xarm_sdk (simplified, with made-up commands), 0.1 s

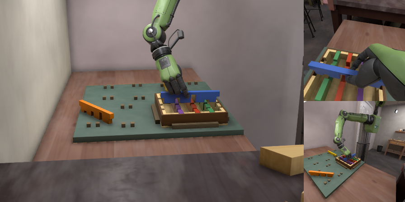R 260 -488 97, -25 38 -89, 94 31 -13, 0, tips 21 38 125, 22 62 124, 6 44 74, -10 40 66. Base. Camera 1511 -131 483, -89 -34 -30, -35 94 -1
arm.set_servo_cartesian([259.5, -487.9, 96.5, -171.8, -25.6, 104.8])
arm.set_gripper_position(4)
arm.move_thumb(21.0, 37.8, 124.7)
arm.move_index(22.3, 62.4, 124.2)
arm.move_middle(6.1, 44.0, 74.2)
arm.move_ring(-9.8, 40.3, 66.3)
base.move(0.0, 0.0, 0.0)

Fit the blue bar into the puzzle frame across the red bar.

arm.set_servo_cartesian([260.1, -488.9, 98.3, -172.8, -26.3, 105.7])
arm.set_gripper_position(0)
arm.move_thumb(22.2, 49.1, 121.0)
arm.move_index(21.5, 53.4, 121.2)
arm.move_middle(6.1, 44.0, 74.1)
base.move(0.1, 0.0, 0.0)
